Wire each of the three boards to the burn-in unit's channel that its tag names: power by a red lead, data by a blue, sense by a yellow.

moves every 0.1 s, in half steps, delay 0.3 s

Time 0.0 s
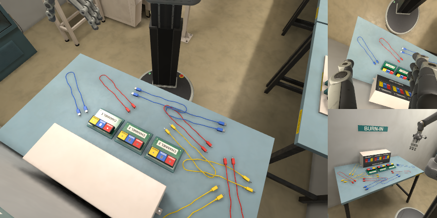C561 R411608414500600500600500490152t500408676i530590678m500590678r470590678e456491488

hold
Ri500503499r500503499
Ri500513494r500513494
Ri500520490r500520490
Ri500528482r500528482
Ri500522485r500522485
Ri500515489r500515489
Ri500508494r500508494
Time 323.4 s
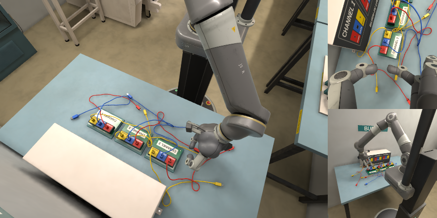C561 R521663302462592494530519593023t500476658i530618663m500522660r470625657e508533368

R434520599497510488500i500504496
R435520598498510489500i500503497e464476576
R434518596498510489500e465482577
R433518597497510488500e471484579
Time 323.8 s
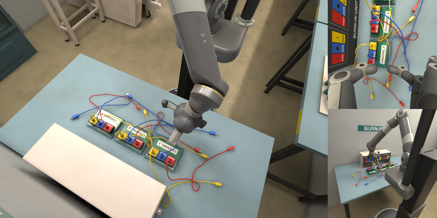C561 R505667326473596493543518589023t500476658i530623659m500522660r470625657e498525386

R434520599497510488500e472488578
R434520596498510489500e474492577
R433520594499512487500e473500582
R435518593500516484500e470504586
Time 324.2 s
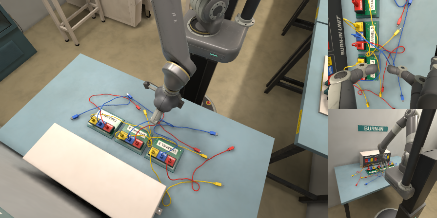C561 R493671345481598493550516585023t500476658i530624657m500522660r470625657e492521404

R440520590499520479500e472508580
R446522580499522475500e470516574
R453524561499522475500e455534579
R464524545499520479500e447546579
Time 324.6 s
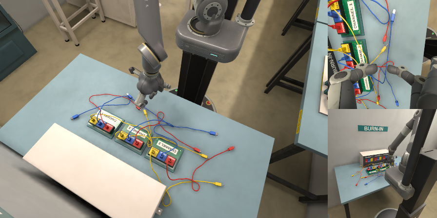C561 R477676368495600493564509577023t500476658i530624657m500522660r470625657e486522422

R482526528500512488500e460538543
R495524510501504495500e477522505
R500514500e490510492
hold
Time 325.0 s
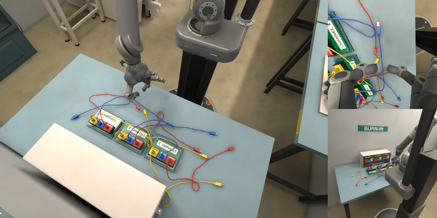C561 R471681377507599492573501569023t500476658i530624657m500522660r470625657e476530437

hold
R500500500
hold
hold
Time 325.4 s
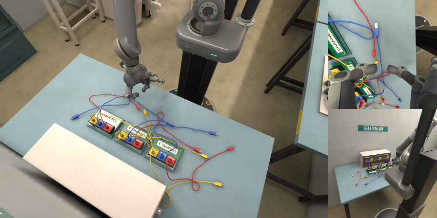C561 R471683377508599493573499568023t500476658i530624657m500522660r470625657e475532436

hold
R500472500t500498500m500502500
R496444498499498503500
R489424497500492504500
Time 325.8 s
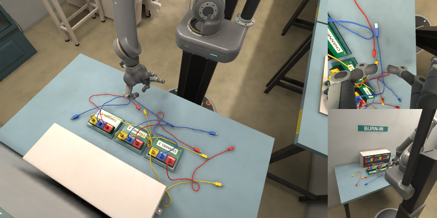C561 R471683377508599493573500568023t500476658i530624657m500522660r470625657e475532436

R482420497502482511500
R479440496504466521500
R481466495506452529500
R484480496505444532500e540472481
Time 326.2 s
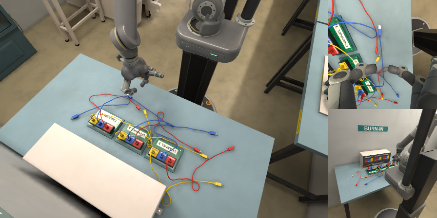C561 R469668377503600493568503573026t500474658i530624657m500524660r470625657e485523441

R483486499503442531500
R479488501501440528500
R476488498501440525500
R470490497500438523500e510496517
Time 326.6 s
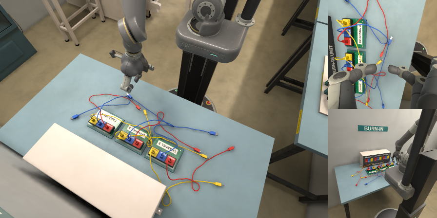C561 R464662376483598494531512594026t500474658i530624657m500524660r470625657e495516438

R464494499498438520500
R456498501496438516500
R451500500494438518500
R440502497490442518500e470536565
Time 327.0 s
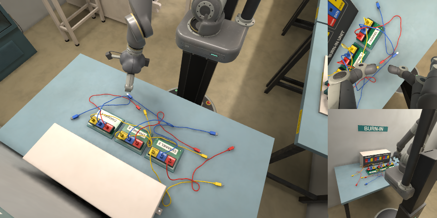C561 R457660375471594482481513597026t500474658i530624657m500524660r470625657e497515441

R431506498489448516500e464542564
R437506501490462511500e469534542
R451506500492474510500e480520517
R457504495494478509500e486504485
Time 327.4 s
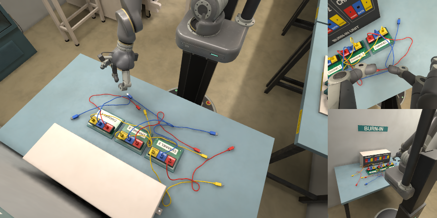C561 R445661374472589464439512578026t500474658i530624657m500524660r470625657e491522453

R457504495494476509500e491492451
R437504496492468514500e482502455
R424508495494458520500e464524482
R419510498496454524500e453538500
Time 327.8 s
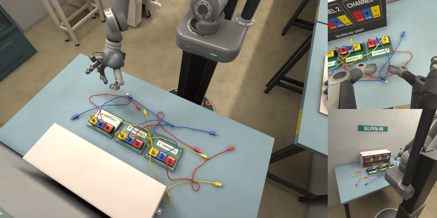C561 R434663373474585453424512564026t500474658i530624657m500524660r470625657e487523450

R422510498498454527500e455542506
R425510496502452529500e459540502
R430508493506450529500e461538493
R439508495510448531500
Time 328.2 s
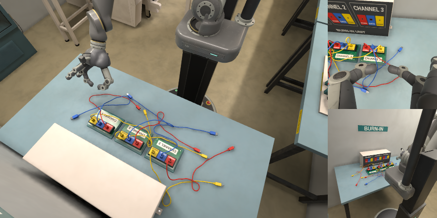C561 R417664372479579442406499533026t500474658i530624657m500524660r470625657e479530447

R450506495513446532500
R460504496516446530500
R466504495520446530500
R468504494522446529500
